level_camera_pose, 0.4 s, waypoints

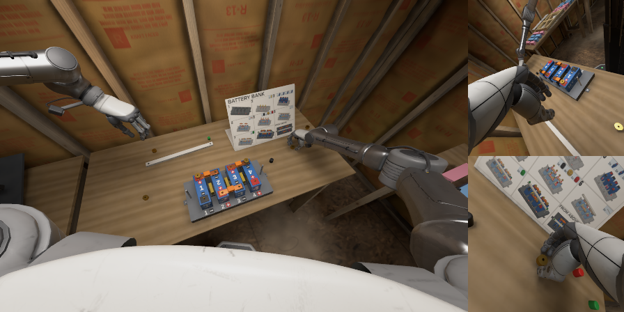R 358 737 585, 0 100 1, -50 -1 87, 33, tips 15 26 134, 26 75 135, 7 76 135, -11 43 71. L -358 429 392, 1 100 0, -100 1 7, 28, tips 15 -29 134, 26 -73 136, 7 -72 135, -11 -43 71. Base. Head 5 55. Camera 762, 0 82 57, 100 0 0
R590684396500600501450499587033t500500500i500500500m500500500r500500500 L410607348501600500400501507028t500500500i500500500m500500500r500500500 B500500500 E500500

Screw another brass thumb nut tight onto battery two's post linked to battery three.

R590685396500600501450499587018t502508500i500491500m500492500 Lm500499500 E501500
